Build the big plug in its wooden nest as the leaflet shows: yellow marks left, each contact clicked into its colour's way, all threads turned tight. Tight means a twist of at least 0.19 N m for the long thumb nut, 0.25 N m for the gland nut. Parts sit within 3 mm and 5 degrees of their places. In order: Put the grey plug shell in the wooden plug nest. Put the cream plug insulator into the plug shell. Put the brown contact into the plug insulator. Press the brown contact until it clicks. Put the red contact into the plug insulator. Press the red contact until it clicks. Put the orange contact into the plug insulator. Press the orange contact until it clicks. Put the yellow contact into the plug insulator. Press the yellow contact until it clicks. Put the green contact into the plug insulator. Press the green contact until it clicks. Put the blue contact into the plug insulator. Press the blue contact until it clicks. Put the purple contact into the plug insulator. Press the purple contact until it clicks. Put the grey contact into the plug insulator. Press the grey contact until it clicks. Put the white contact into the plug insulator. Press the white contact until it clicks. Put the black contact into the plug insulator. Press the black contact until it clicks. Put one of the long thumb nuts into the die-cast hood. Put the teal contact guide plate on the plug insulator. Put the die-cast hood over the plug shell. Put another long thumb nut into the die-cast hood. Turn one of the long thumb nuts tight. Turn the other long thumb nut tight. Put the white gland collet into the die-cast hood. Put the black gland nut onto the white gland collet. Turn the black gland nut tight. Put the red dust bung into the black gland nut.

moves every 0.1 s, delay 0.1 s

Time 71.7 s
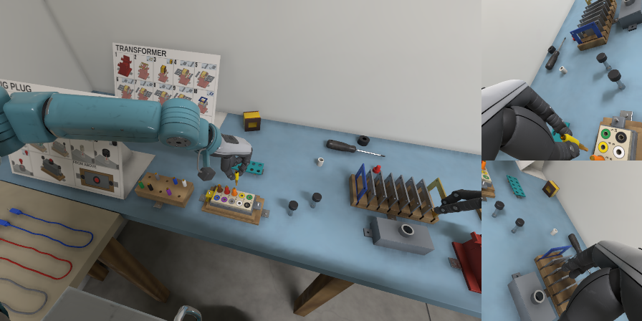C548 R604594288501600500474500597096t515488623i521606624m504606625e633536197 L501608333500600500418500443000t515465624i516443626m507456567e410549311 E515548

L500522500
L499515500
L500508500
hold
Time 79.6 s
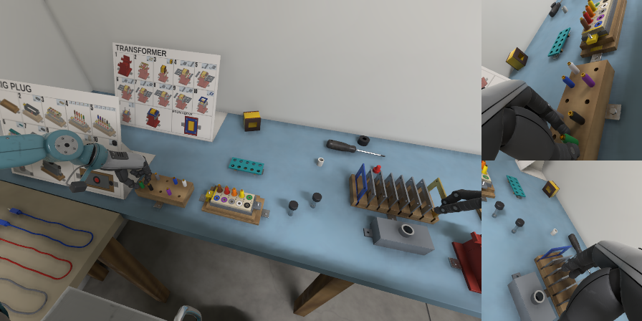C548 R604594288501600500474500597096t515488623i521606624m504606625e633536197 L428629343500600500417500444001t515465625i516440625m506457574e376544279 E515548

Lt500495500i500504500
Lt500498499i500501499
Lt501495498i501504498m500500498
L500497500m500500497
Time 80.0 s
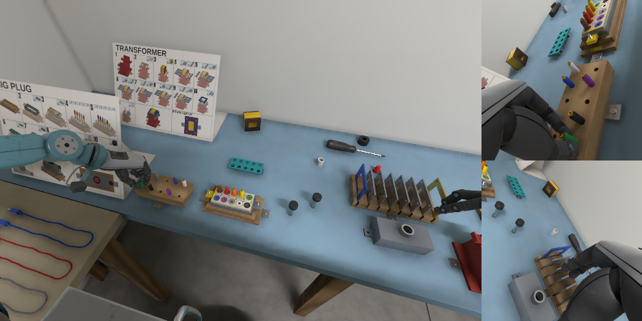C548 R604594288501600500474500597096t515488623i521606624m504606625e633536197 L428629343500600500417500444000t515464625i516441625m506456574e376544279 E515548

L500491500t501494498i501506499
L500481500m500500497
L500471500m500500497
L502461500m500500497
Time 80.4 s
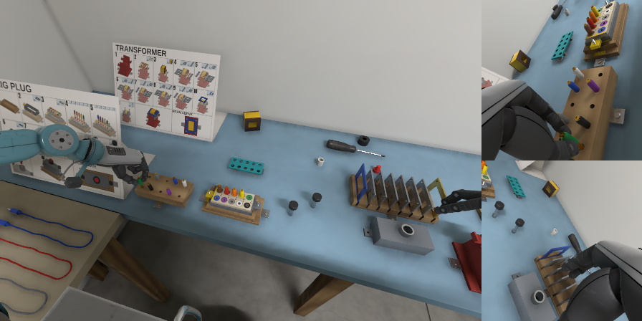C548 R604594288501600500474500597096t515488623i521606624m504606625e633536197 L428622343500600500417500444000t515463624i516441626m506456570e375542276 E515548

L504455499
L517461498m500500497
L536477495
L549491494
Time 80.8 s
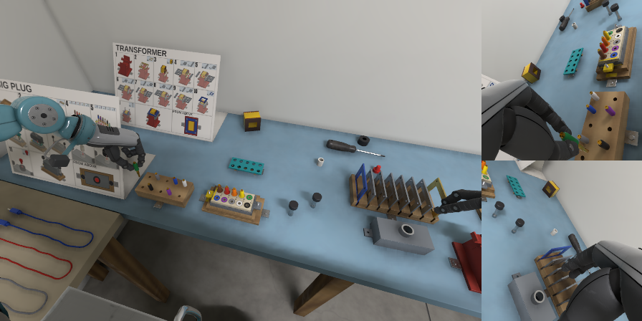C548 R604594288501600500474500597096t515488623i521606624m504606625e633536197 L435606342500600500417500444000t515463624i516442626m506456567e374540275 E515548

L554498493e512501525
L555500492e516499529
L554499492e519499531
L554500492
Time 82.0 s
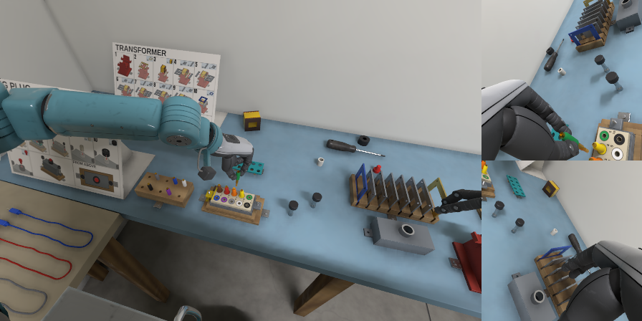C548 R604594287501600500474500597096t515488623i521606624m504606625e633536197 L503607333499600499417499444000t515463624i516442626m506456566e412545312 E515548

L515521498
L504525499
L500520500
L500512500
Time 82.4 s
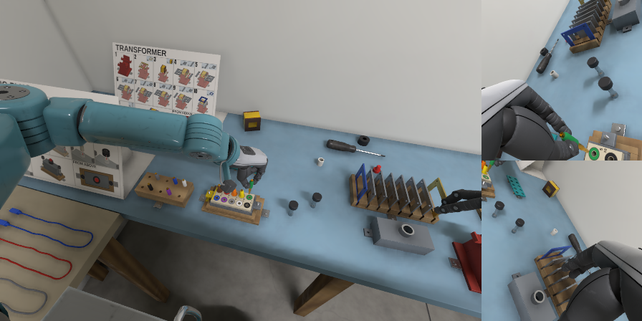C548 R604594287501600500474500597096t515488623i521606624m504606625e633536197 L508615332500600500417500444000t515463624i516442626m506456566e416551313 E515548

hold
hold
L499500500
hold
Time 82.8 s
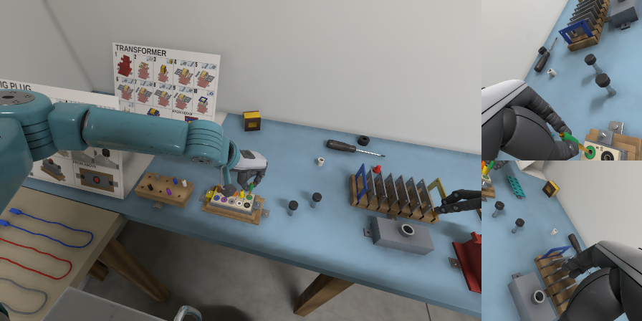C548 R604594288501600500474500597096t515488623i521606624m504606625e633536197 L507617332500600500417500444000t515463624i516442626m506456566e416551313 E515548

hold
L499501499501500498500
L498503499502499495500
L497504499503499494500
L497505499503500494500
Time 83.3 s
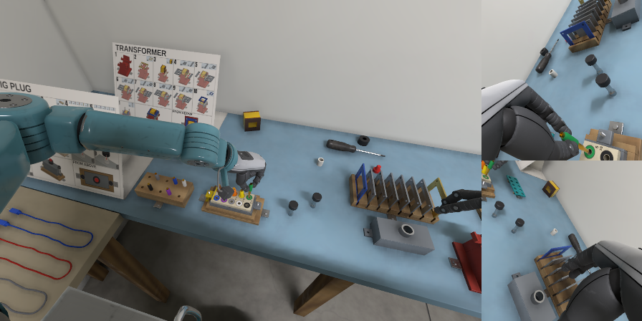C548 R604594288501600500474500597096t515488623i521606624m504606625e633536197 L507618332504600502418504443000t515463624i516442626m506456566e413554311 E515548

L499506499
L500508499
L500512500
L500515500
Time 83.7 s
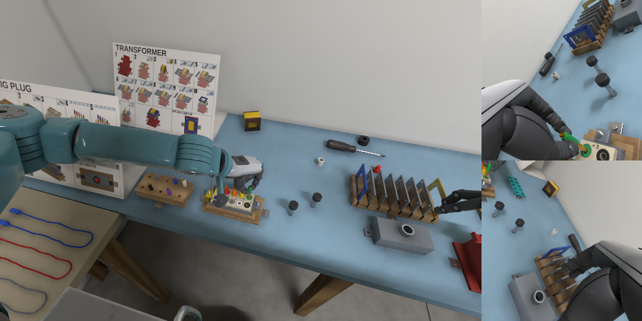C548 R604594287501600500474500597096t515488623i521606624m504606625e633536197 L507620332508600504418509443000t515463624i516442626m506456566e412557310 E515548

L500514500
L500510500
L500506500
hold
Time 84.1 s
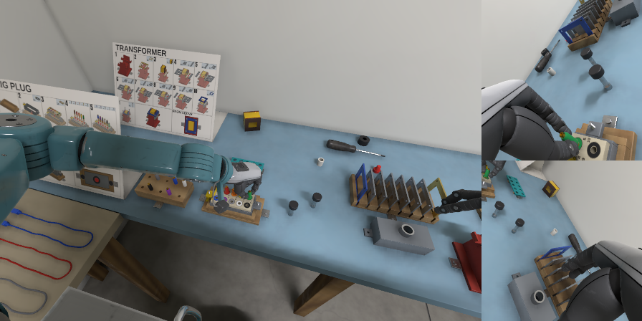C548 R604594287501600500474500597096t515488623i521606624m504606625e633536197 L506626332508600504418509443000t515463624i516442626m506456566e413560309 E515548

hold
Lt500496499i500504498
Lt500499500i500501500
Lt500501500i500499500
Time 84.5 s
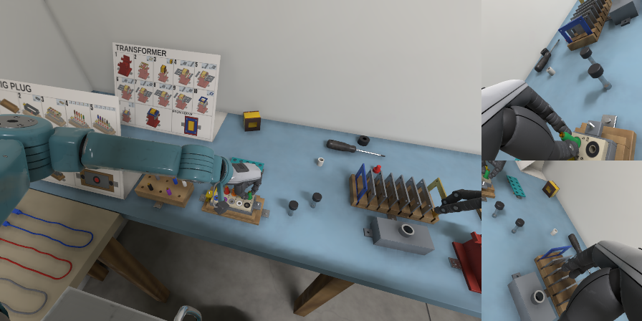C548 R604594288501600500474500597096t515488623i521606624m504606625e633536197 L507626332508600504418509443000t515463624i516442625m506456566e413560309 E515548

Lt500501500i500499500
Lt500502500i500498500
Lt500503500i500497500
Lt500504500i499495500
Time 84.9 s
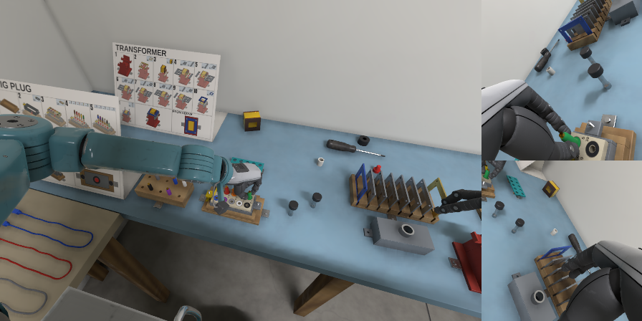C548 R604594287501600500474500597096t515488623i521606624m504606625e633536197 L507626332508600504418509443002t515465624i516440625m506456566e413560309 E515548

Lt500504500i499497500m500500502
Lm500501504
Lm500502504
Lm500501504
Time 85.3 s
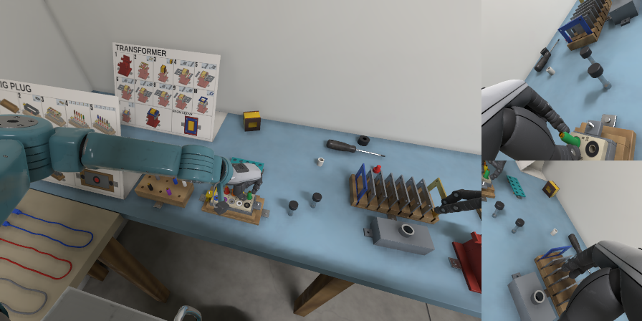C548 R604594288501600500474500597096t515488623i521606624m504606625e633536197 L507626332508600504418509443008t515469624i515436626m506457569e413560309 E515548

Lt500501500
L500499500m500500502
L500494500m500499502
L499488500
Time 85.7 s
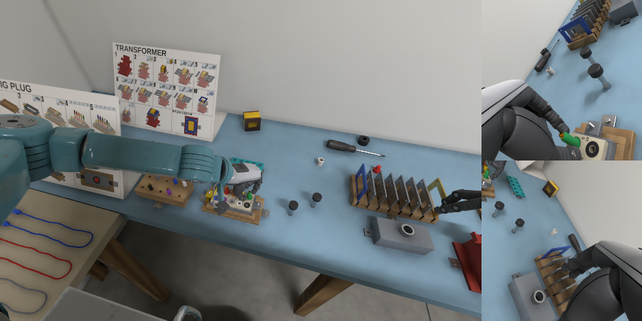C548 R604594287501600500474500597096t515488623i521606624m504606625e633536197 L507625332508600504418509443008t515470624i515436626m506458572e412559309 E515548

L496484497498500503500e499484504
L492484493497500506500m500499502
L492493493497500506500
L493505495498500504500
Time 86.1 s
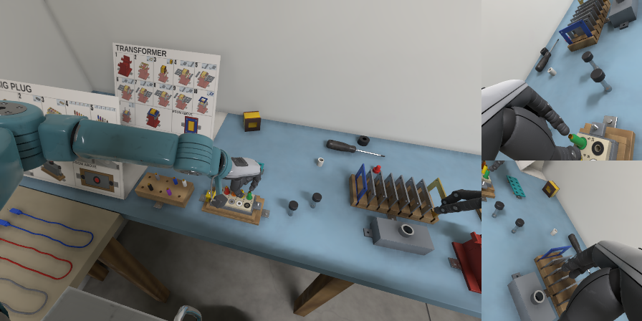C548 R604594288501600500474500597096t515488623i521606624m504606625e633536197 L504620329502600501418502443009t515470624i515436626m507457574e412554311 E515548

L496510498499500502500
L497513499
L497513498
L496513498i500501500
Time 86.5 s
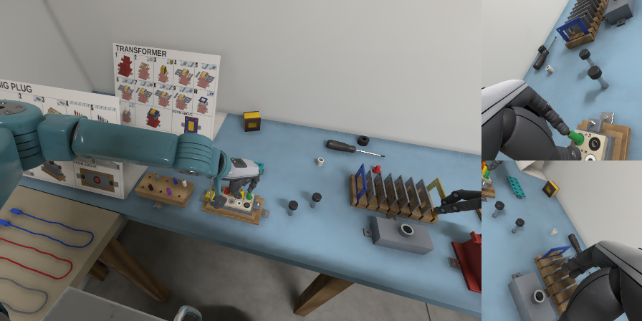C548 R604594288501600500474500597096t515488623i521606624m504606625e633536197 L504621330502600502418503443009t515470624i515436625m507456575e412554311 E515548

hold
hold
L498504499
L500497500i500501500
L499492501
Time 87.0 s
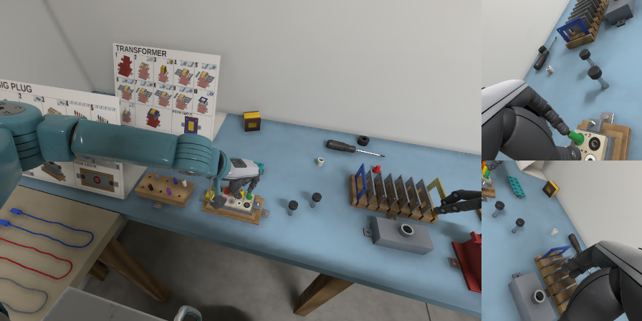C548 R604594288500600500474500597096t515488623i521606624m504606625e633536197 L503620329502600500418502443009t515470624i515435626m507456575e412554311 E515548

L494489503
L480493507
L467498512
L456502515e467487483
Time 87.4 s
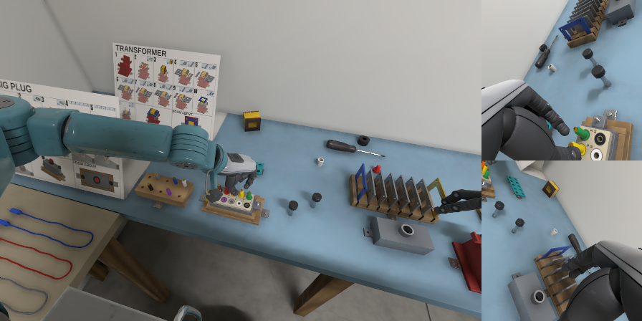C548 R604594288500600500474500597096t515488623i521606624m504606625e633536197 L498617331500600500418500443009t515470624i515436625m507456575e405550308 E515548

L450502516
L449502517
L449503517
L449503517
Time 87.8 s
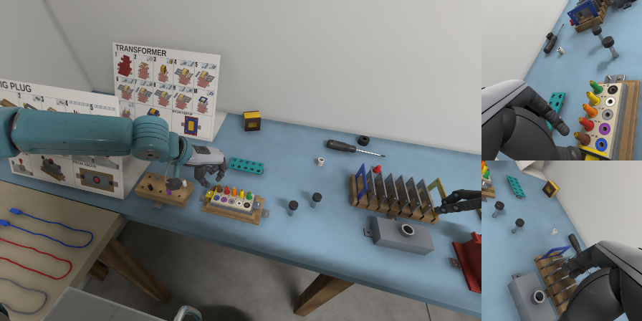C548 R604594288500600500474500597096t515488623i521606624m504606625e633536197 L477618338501600500418501443009t515470624i515436625m507456575e391545298 E515548

L449503517
L454504515
L462507513
L476517508e497501496
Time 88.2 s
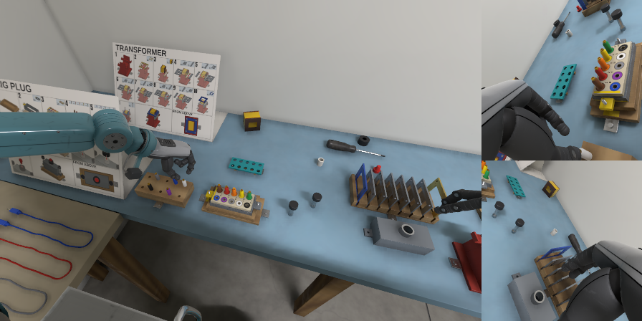C548 R604594288500600500474500597096t515488623i521606624m504606625e633536197 L456619345501600500418501443009t515470624i515437625m507456575e384544290 E515548

L490524504e504504504
L498523501
L500517500
L500508499
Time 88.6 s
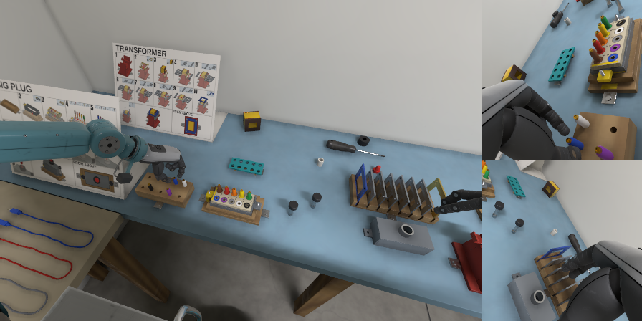C548 R604594288501600500474500597096t515488623i521606624m504606625e633536197 L452628347501600500418500443009t515470624i515437625m507456575e385546292 E515548

L500502500
L500500500
hold
Lt500497500i500502500
Lt500495500i500504500
Li500504500
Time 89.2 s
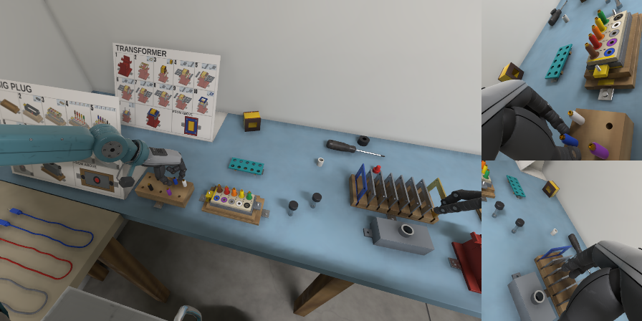C548 R604594288501600500474500597096t515488623i521606624m504606625e633536197 L452630347501600500418500443007t515469624i515437625m507456575e385546292 E515548

Lt500495500i500505500
Lt500496500i500505500
Lt500495500i500505500
Lt500497499i500503499m500500499
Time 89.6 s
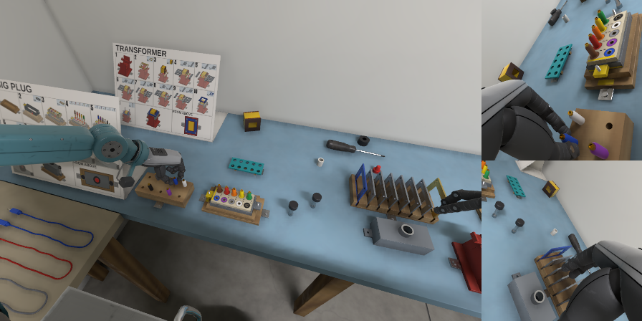C548 R604594288501600500474500597096t515488623i521606624m504606625e633536197 L452630347501600500418500443001t515465625i516442626m507456575e385546292 E515548

Lt501495498i501505498m500500497
L500500500
L500495500t501492498i501507498m500500497
L500489500m500500497
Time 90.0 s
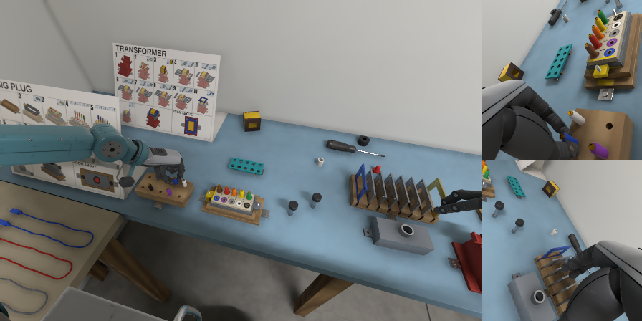C548 R604594288501600500474500597096t515488623i521606624m504606625e633536197 L452629346500600500418500443000t515464624i516442626m507456572e385546291 E515548

L500479500
L501470500m500500497
L500463500
L503460499m500500497
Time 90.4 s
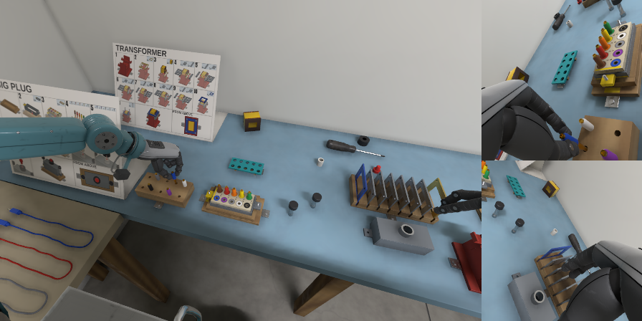C548 R604594288501600500474500597096t515488623i521606624m504606625e633536197 L452619347501600500418500443000t515463625i516442626m507456569e382542289 E515548

L515466493
L530476486
L540488482e511495515
L544497480
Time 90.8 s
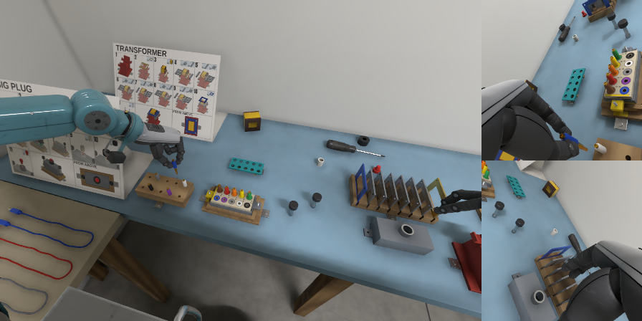C548 R604594288501600500474500597096t515488623i521606624m504606625e633536197 L460606343501600500418500443000t515463625i516442626m507456567e384540291 E515548

L545500479
L543501479
L536505483
L526511488
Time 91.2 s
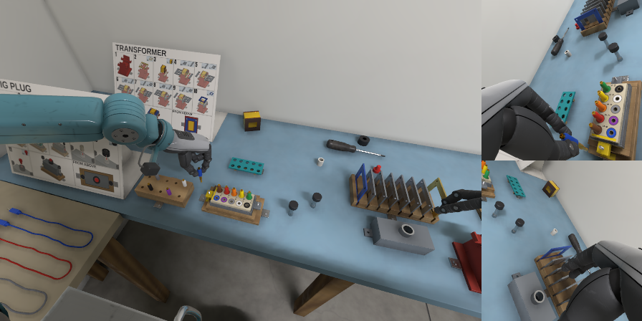C548 R604594288501600500474500597096t515488623i521606624m504606625e633536197 L479606334500600500418500443000t515463625i516442626m507456567e392541300 E515548

L514518493
L505523497
L500520499
L500514500
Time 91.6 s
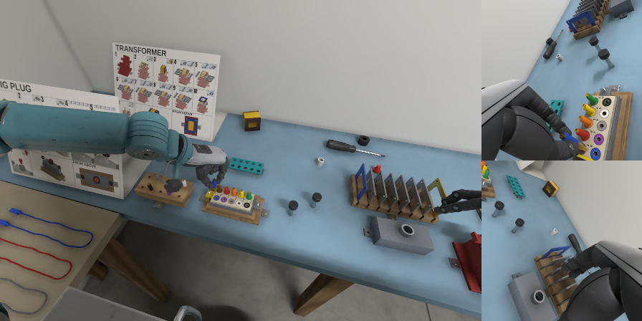C548 R604594288501600500474500597096t515488623i521606624m504606625e633536197 L484615331500600500418500443000t515463625i516442626m507456567e396546302 E515548

L500508501
hold
hold
hold
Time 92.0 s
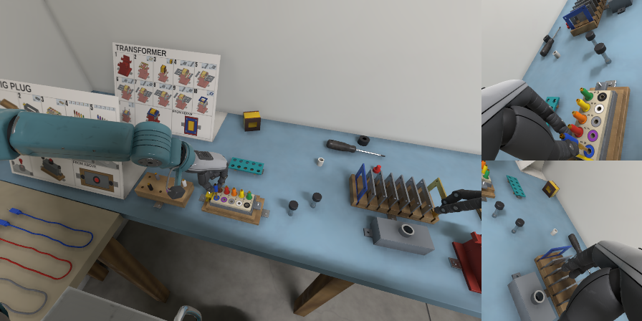C548 R604594288501600500474500597096t515488623i521606624m504606625e633536197 L484617331500600500418500443000t515463625i516442626m507456567e396547302 E515548

L499502500
L499505500
L499508500
L500509500e503501502
L500512500
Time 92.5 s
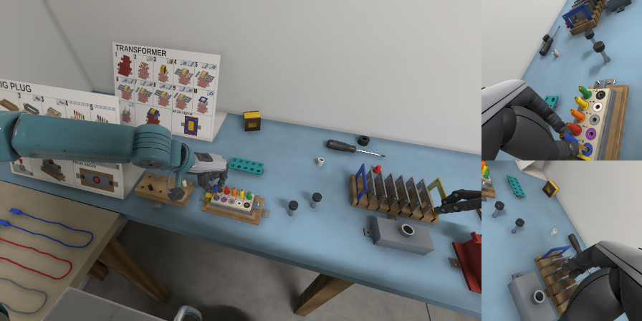C548 R604594288501600500474500597096t515488623i521606624m504606625e633536197 L484619331501600500418500443000t515463625i516442626m507456567e396548302 E515548

L500514500
L500514499
L500510500
L500506500
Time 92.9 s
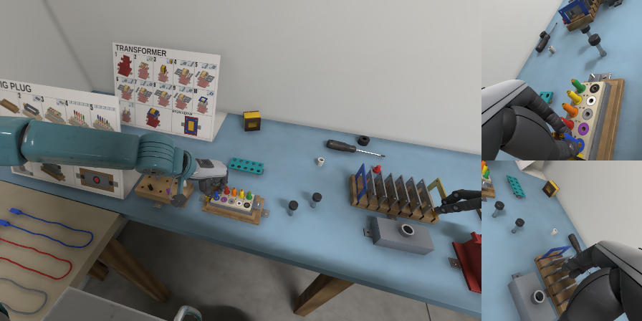C548 R604594288501600500474500597096t515488623i521606624m504606625e633536197 L484625331500600500418500443000t515463625i516442626m507456567e398550303 E515548

Lt499494498i501508498
hold
hold
hold
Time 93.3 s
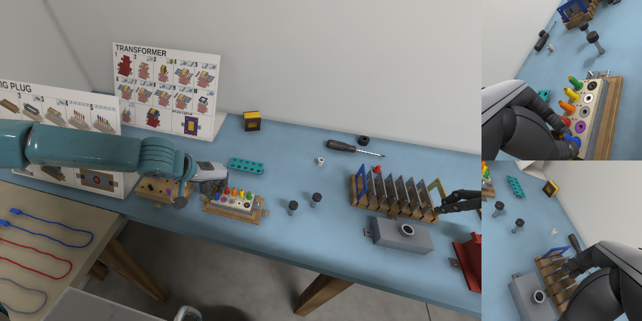C548 R604594288501600500474500597096t515488623i521606624m504606625e633536197 L484626331501600500418500443000t514464625i516442626m507456566e398551303 E515548

hold
hold
L499501500t501493499
hold
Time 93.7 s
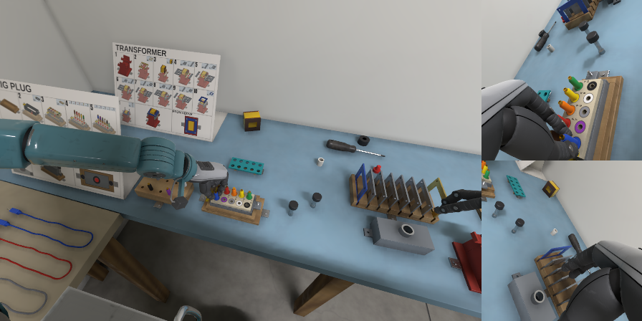C548 R604594288501600500474500597096t515488623i521606624m504606625e633536197 L484626331501600500418500443000t514464625i516443626m507456566e398551303 E515548

hold
hold
Lt501495498i501505498
Lt500498499i500502499
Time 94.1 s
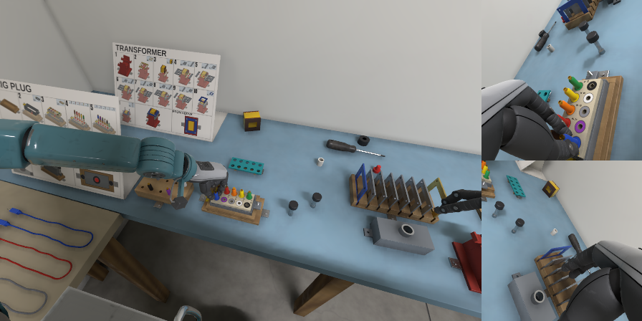C548 R604594288501600500474500597096t515488623i521606624m504606625e633536197 L484626331501600500418500443000t514464625i516442626m507456566e397550303 E515548

Lt500501500i500499500
Lt500502500i500499500
Lt500502500i500498500
Lt500503500i500498500
